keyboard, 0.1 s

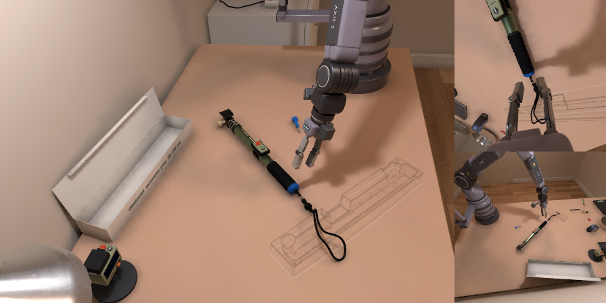R 111 567 577, -28 96 -9, 88 29 37, 24. Camera 1406, -7 67 74, 100 10 0

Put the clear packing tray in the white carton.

> d5 s4 i1 q4 j1
